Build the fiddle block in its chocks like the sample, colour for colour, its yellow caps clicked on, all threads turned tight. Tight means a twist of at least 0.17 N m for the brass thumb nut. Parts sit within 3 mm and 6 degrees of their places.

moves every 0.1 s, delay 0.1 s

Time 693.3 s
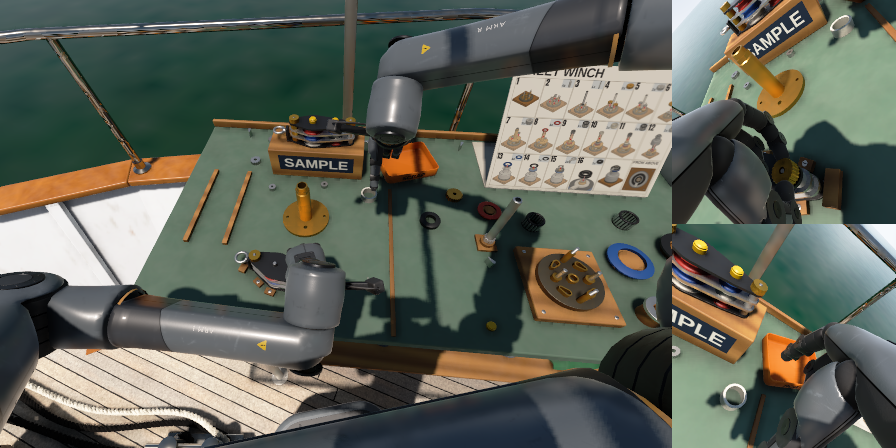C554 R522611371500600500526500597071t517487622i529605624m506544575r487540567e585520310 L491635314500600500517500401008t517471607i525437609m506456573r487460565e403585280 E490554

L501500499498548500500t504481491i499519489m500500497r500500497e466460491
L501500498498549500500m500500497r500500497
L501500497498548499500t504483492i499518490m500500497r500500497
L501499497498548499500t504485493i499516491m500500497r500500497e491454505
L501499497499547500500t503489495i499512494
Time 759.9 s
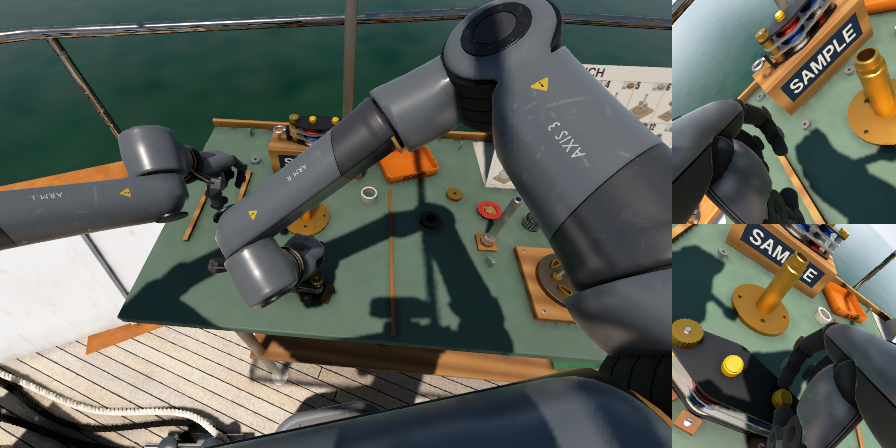C554 R482636321500600500537500593010t516527608i525562609m506545564r486543557e537536322 L446622357500600500474500403019t517478608i526429609m506456575r487460567e380546269 E490554

R500499500t501502500m500500506r500497506
R500498500m500500506r500498507
R500496499m500500506r500499505
R500494499i500498500m500499505r500500504
R501493499i500498499
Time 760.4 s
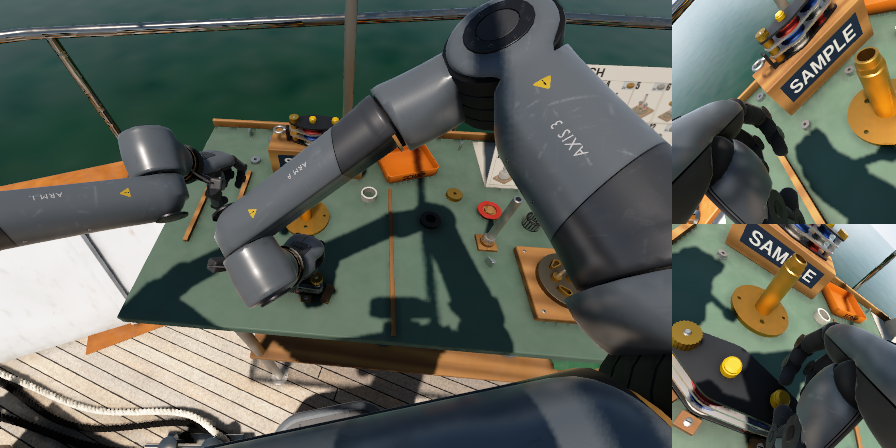C554 R482635320500600500537500593009t517529608i525564609m506544573r487540566e538535322 L446622357500600500474499403019t517478608i526429609m506456575r487460567e380546269 E490554

R501492499t501504499i500496498m500500501r500500499
R501494499t500503500i500498500r500501500
Rt500502499i500498499r500501500
Rt500498500i500500501r500500501
Rt500503500i500496500
R500499500
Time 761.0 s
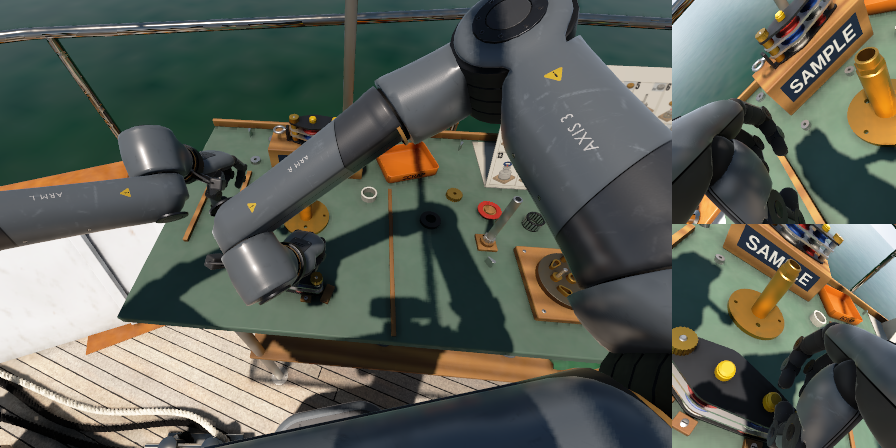C554 R482633320500600500537500593005t517531607i525560608m506544574r487541566e538533322 L446622357500600500474500403019t517478608i526429609m506456575r487460567e380546269 E490554

Ri500495500
Rt500504500i500495500
Ri500495500
Rt500503500i500496500
Rt500504500i500497500
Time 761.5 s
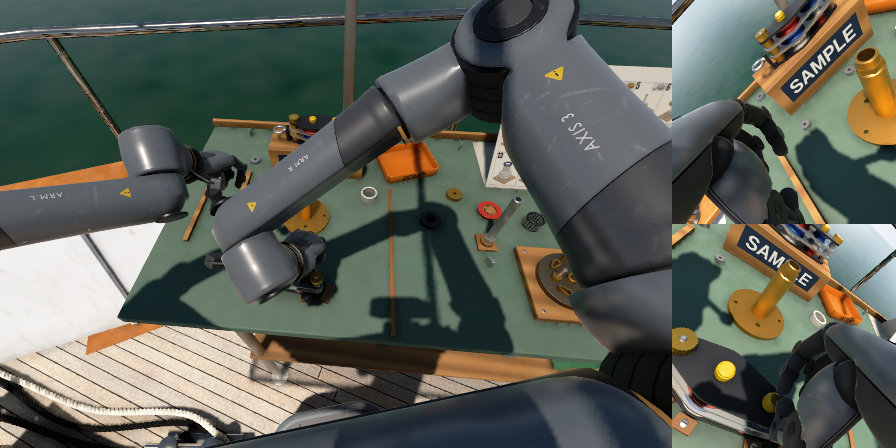C554 R482632320500600500537500593000t517536607i524553609m506544574r487540567e538533322 L446622357500600500474500403019t517478608i526429609m506456575r487460567e380546269 E490554

Rt500504500
Rt500504500
R500502500t500501499i500498499
R500504500t501502498i500497498m500500498r500500498
R500506500m500500497r500500497
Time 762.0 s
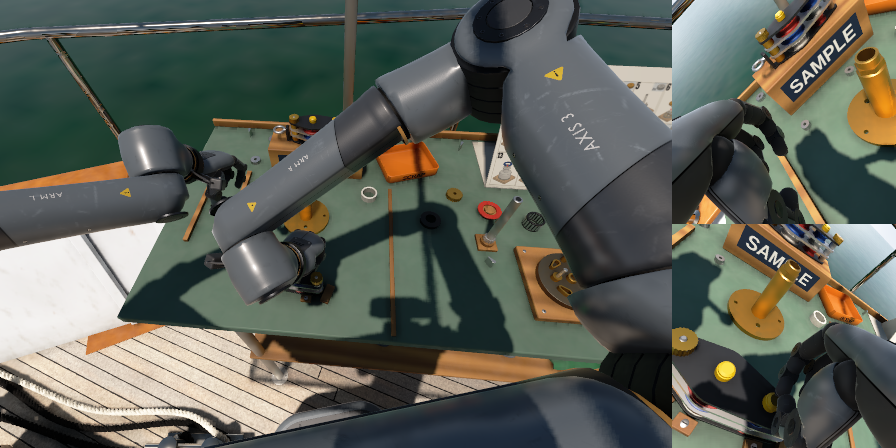C554 R482633320500600500537500593000t517539608i524551609m506544574r487540567e538534322 L446622357500600500474500403019t517478608i526429609m506456575r487460567e380546269 E490554

R500508499m500500497r500500497
R500508499m500500497r500500497
R501510499t501504499i500496498
R501512499t501508497i499492496m500500497r500501498
R501513500t501510497i499491496m500500497r500500497
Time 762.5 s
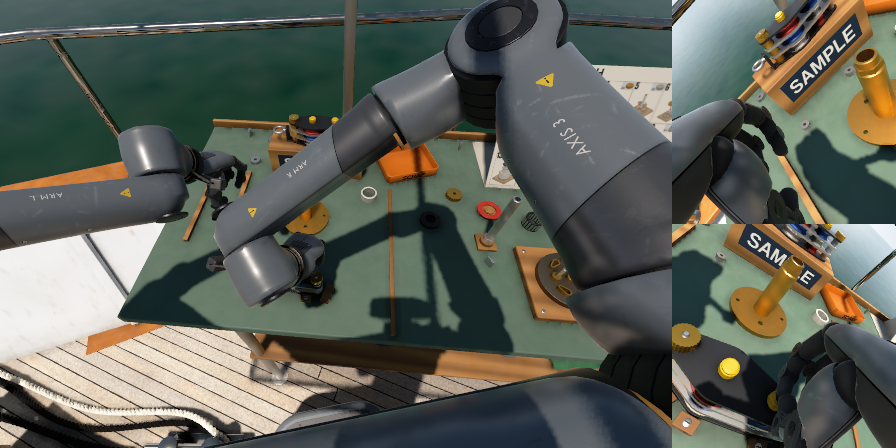C553 R482635321500600501537499593000t517540606i524550607m506544570r487540562e537535323 L445622358500600500474500403019t517478608i526429609m506456575r487460567e380546269 E490554

R501513500m500500497r500500497
Rm500500497r500500497
R501513500m500500497r500501498
hold
hold
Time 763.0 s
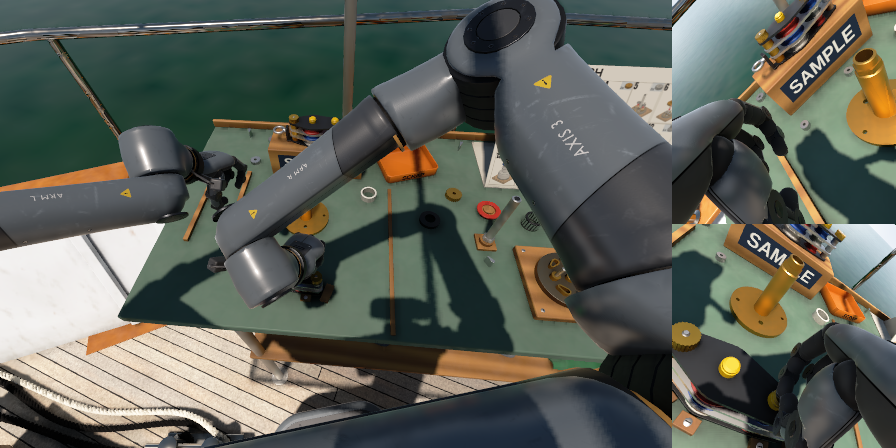C553 R482635321499600501538499593000t517540605i524549606m506544565r487541558e537536323 L445622358500600500474500403019t517478608i526429609m506456575r487460567e380546270 E490554

Rm500501499r500501499 L497491500t500504500i500496500
L495481498t500506500i501495500
L493471495
L491467494
L492474495
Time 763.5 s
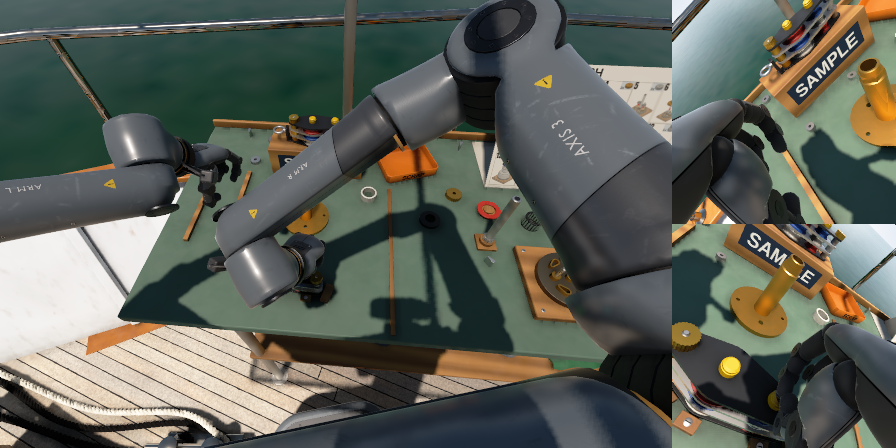C553 R482635321499600501538499593000t517540605i524549606m506545564r486543557e537535323 L444614356499600500474500403027t517483608i527424609m506456575r487460567e379542266 E490554

Rr500500499 L494487497
L497496500
L499500502
hold
hold
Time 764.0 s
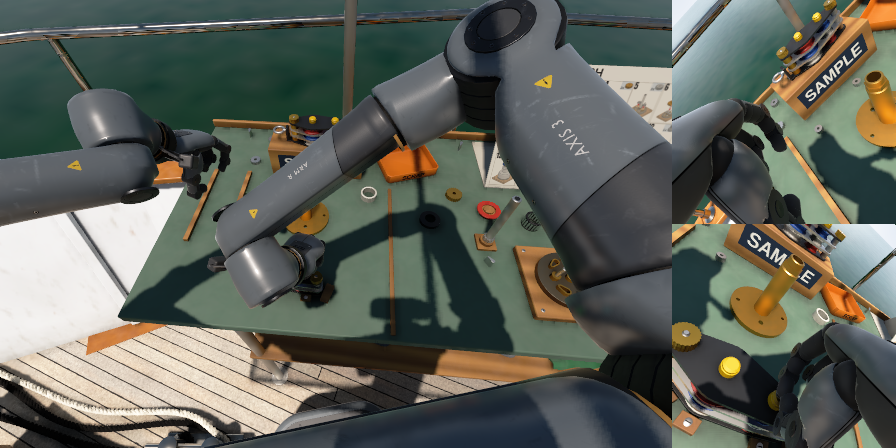C553 R482635321499600501538499593000t517540605i524549606m506545564r486543556e537535323 L441606354499600500474500404028t517484608i527424609m506456575r487460567e377538262 E490554

hold
hold
L499502504
L498502505
hold
L499502502
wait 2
R501508500
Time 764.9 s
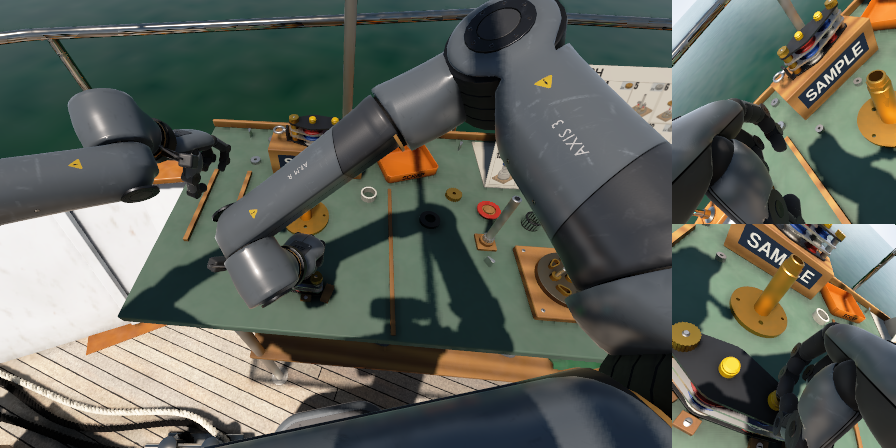C553 R482635321499600501538499593000t517540605i524549606m506545564r486543556e537535323 L441607354499600500474500404028t517484608i527424609m506456575r487460567e377538263 E490554

R501499500
R502485503499499499500t502505499i500495498m500500501r500500501
R505469507500498499500t501493502i501509501m500499505r500499505
R512464516500496500500t501481503i502522502m500501507
R519468527500494500500t500477501i502524501m500499509r500498507
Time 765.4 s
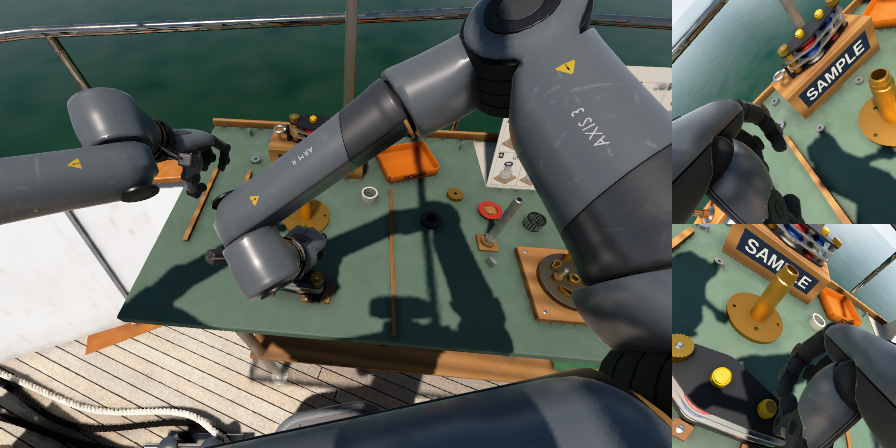C554 R483628321500600500536500593000t517540607i524551608m506544565r487542558e541530322 L441607354499600499474499404028t517484608i527424609m506456575r487460567e378538261 E490554

R524474536500492500500t500483500i502518500m500499507r500499507 L501500500
R525479540500491500500t500491499
R525482541500491500500m500500501r500500502
R525481541500491500500
R525481539500492500500
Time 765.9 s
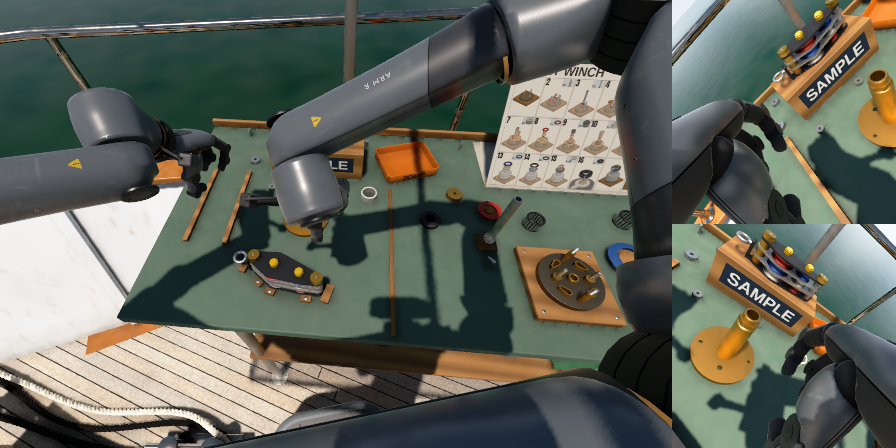C554 R494615340500600500522500597027t517516608i527576609m506543575r487540567e563519318 L441607354499600500474499404028t517484608i527424609m506456575r487460567e377538261 E490554

R526481540501492500500
R525485539501491500500
R523489537500492500500
R518497529500494500500
R511506517500496500500
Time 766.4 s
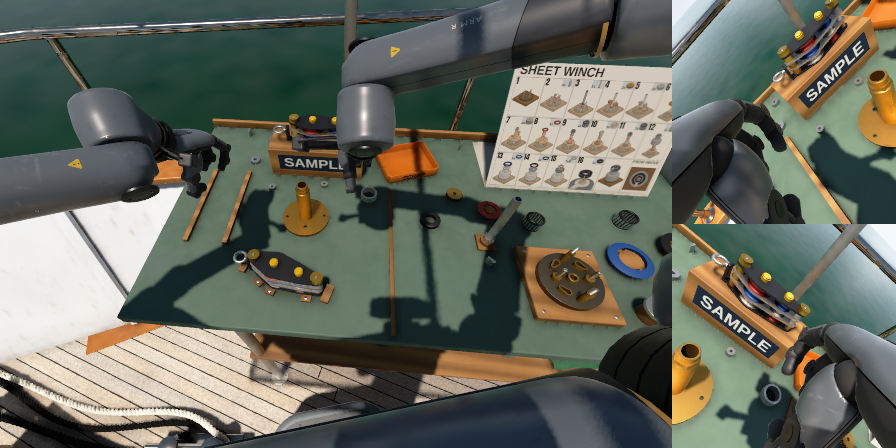C554 R508606361500600500507500600028t517516608i527577609m506544575r487540567e581517311 L441607354499600500474499404028t517484608i527424609m506456575r487460567e377538262 E490554

R505509507
hold
hold
R499501499
hold
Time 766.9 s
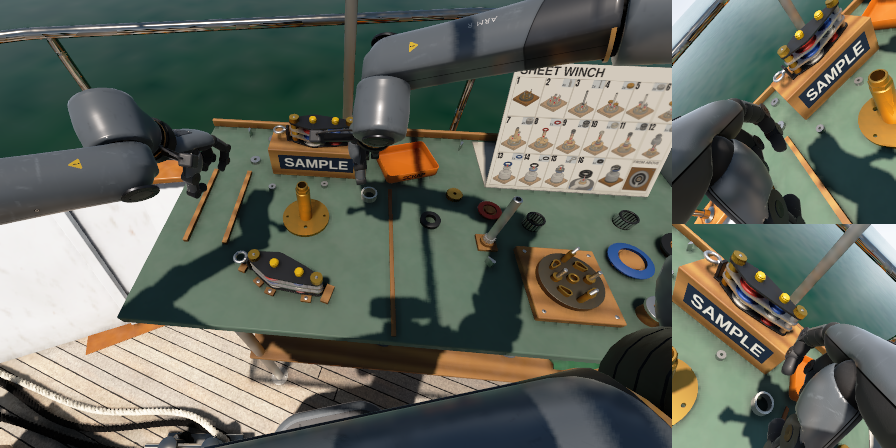C554 R511608366500600500503500600028t517516608i527577609m506544575r487540567e583519311 L441607354499600500474499404028t517484608i527424609m506456575r487460567e377538262 E490554

hold
hold
hold
hold
hold
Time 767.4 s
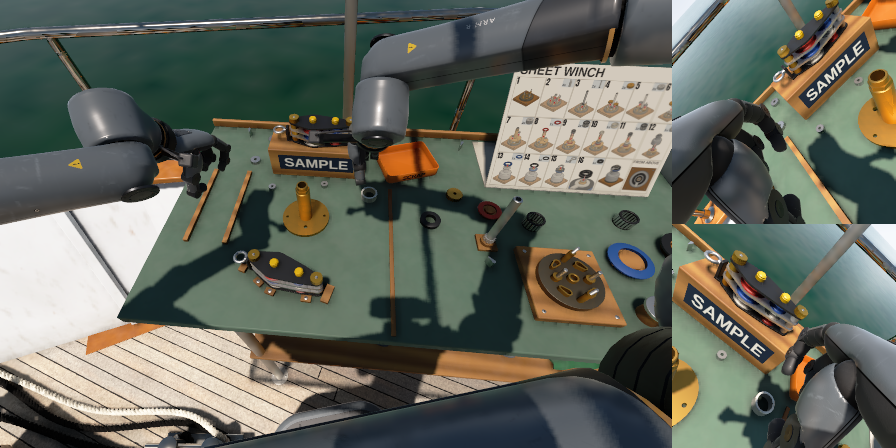C554 R511609366500600500503500600028t517516608i527577609m506544575r487540567e583519311 L441607354499600500474499404028t517484608i527424609m506456575r487460567e377538262 E490554

hold
hold
hold
hold
hold
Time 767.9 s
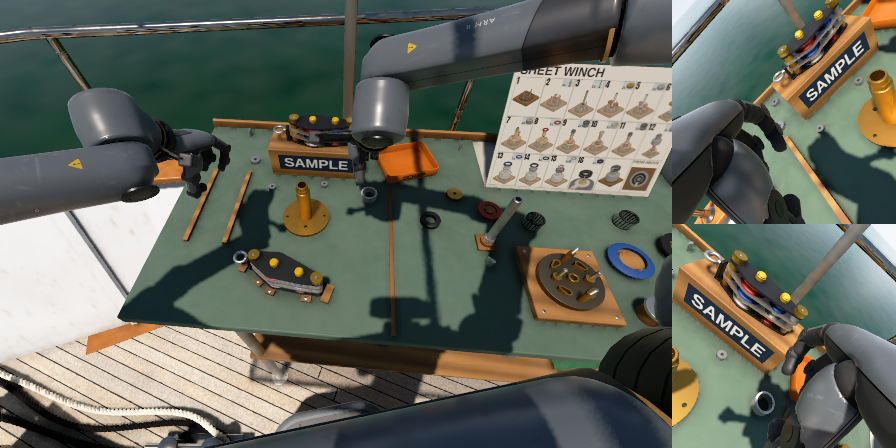C554 R511609366500600500503500600028t517516608i527577609m506544575r487540567e583519311 L441607354499600500474499404028t517484608i527424609m506456575r487460567e377538262 E490554

done
